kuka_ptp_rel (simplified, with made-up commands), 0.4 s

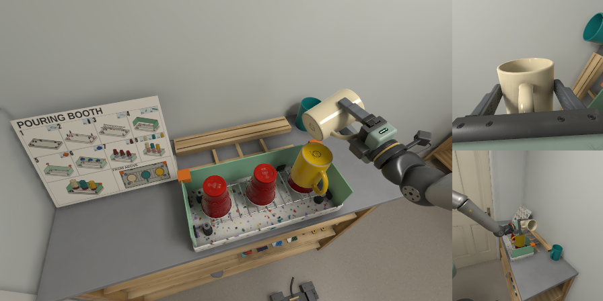R joints 85 22 27 119 -20 -48 -105, 395 -539 305, 71 -71 0, -23 -22 -95, 86. Torso joints 520. Base. Camera 525 -54 682, 22 -58 -78, -94 -35 -1

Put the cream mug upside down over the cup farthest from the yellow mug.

PTP_REL {A1 -3.00, A2 -0.37, A3 6.21, A4 2.52, A5 14.25, A6 -1.38, A7 5.08}
GRIP(80.4)
